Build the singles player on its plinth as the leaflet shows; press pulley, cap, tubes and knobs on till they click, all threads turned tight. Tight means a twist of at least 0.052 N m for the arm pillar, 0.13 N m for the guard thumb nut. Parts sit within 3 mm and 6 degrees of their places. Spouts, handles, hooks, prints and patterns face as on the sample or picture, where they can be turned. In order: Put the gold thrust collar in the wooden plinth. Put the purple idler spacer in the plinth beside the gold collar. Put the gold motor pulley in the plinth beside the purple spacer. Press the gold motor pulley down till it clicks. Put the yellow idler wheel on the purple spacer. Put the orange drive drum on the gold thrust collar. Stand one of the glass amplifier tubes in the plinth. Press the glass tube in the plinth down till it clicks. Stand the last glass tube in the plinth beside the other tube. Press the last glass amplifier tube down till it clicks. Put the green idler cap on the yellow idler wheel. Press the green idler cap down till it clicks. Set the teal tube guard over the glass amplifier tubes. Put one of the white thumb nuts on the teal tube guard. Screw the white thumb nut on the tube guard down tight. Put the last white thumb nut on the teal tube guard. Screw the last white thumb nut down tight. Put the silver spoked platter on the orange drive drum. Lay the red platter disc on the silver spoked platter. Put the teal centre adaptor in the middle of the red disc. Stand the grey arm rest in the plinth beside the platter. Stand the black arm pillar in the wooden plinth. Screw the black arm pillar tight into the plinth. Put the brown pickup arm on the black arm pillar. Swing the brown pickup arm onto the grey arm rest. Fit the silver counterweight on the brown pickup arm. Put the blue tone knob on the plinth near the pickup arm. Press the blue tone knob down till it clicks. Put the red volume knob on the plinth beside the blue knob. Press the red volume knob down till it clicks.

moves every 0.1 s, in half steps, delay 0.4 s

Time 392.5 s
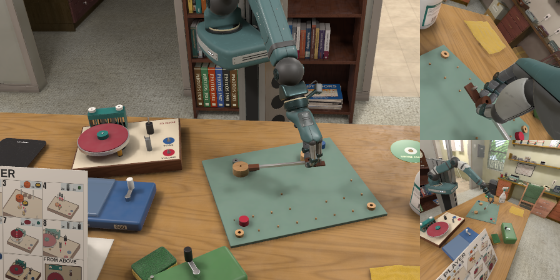C535 R552703504500600500526500404011t516534625i524560626m506561626e520604604

B468501454
R500500500 B463502447
R498500500 B458502440
Rt501514496m499492497 B454503435
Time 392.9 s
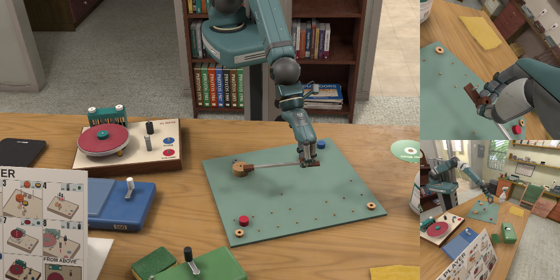C535 R547703504500600500521500402012t515534625i524559626m507561626e521604605

B450503429
R498500500500500500500i499494498 B447504425
R498500500i499493498 B445504422
Rt501514495 B444504421
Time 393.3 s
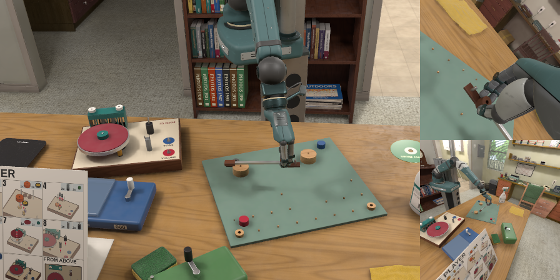C535 R533703506500600500505500400012t514534625i524559626m507561626e524604610

Rt501515495m500491496 B443504419
B443505418
Ri498493497 B443505419
B444505422
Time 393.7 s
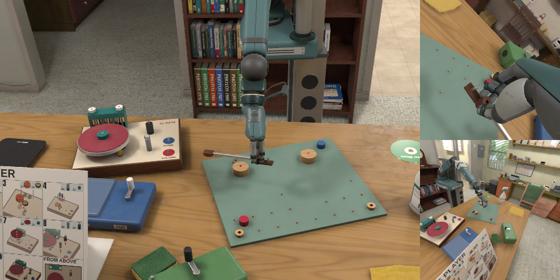C535 R516703512500600500482500402011t515534625i524559626m506561626e530604615

Rt502516495 B446504425
B449504428
B452504432
B455503437
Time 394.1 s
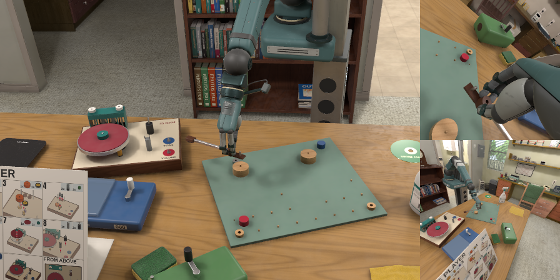C535 R499703523500600500459500409011t515534624i525559626m507561626e538604619

B459503445
B464503450
B470502457
R500500500 B476502467
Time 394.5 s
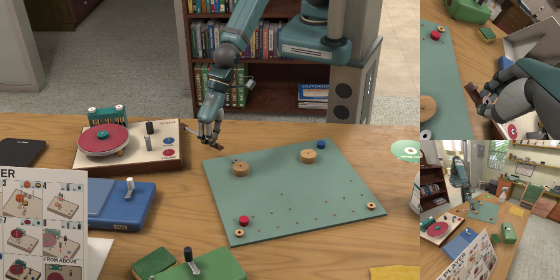C535 R486703536500600500439500421011t515534624i524559625m507561626e546604621

B481502475
B487501482
R500498500 B493501491
hold
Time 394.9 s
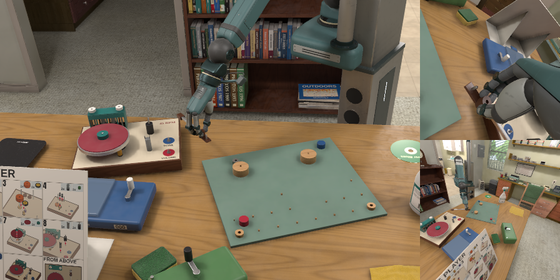C535 R479703547500600500427500431011t515534624i524559625m507561626e552604621

hold
hold
hold
hold
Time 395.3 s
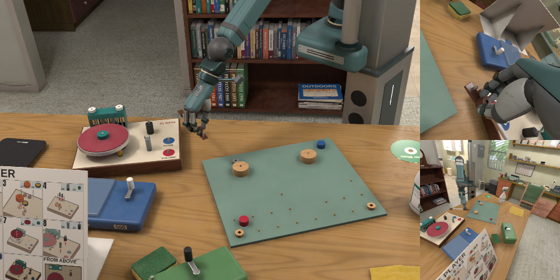C535 R478703550500600500424500435011t515534624i524559625m507561626e554604620

hold
hold
hold
Ri498493498m499490495
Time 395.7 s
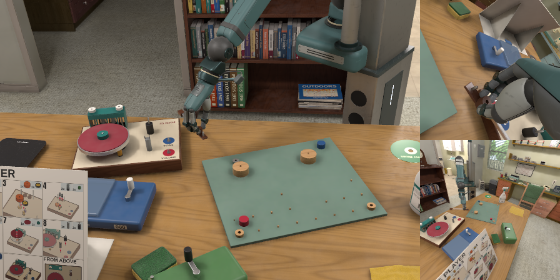C535 R478703550500600500424500435011t515534624i524559625m507561626e554604621

hold
R489496508500502500500 B500500500
R471492518500506500500
R449488533500508500500
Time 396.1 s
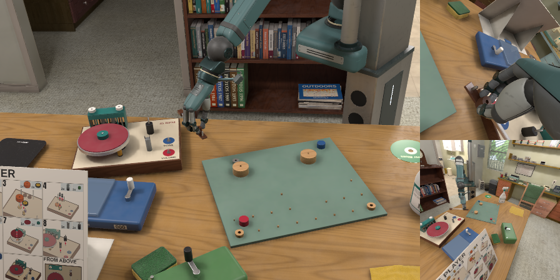C535 R477703550500600500424500435011t515534624i524559625m507561626e554604621

R430486547500512500500
R417482555500514500500
R412480559500516500500
R410480559500516500500
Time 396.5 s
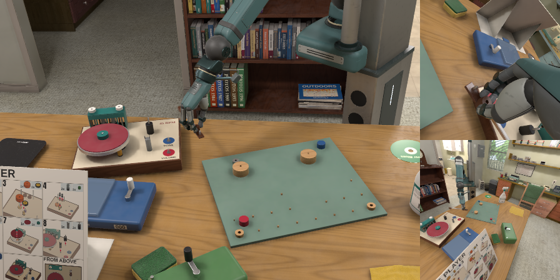C535 R473702553500600500422500438011t516534625i524559625m506560625e552605622

R410480559500514502500
R413486556500512502500
R421498553500512502500t500516495m500491496
R441514541500510500500
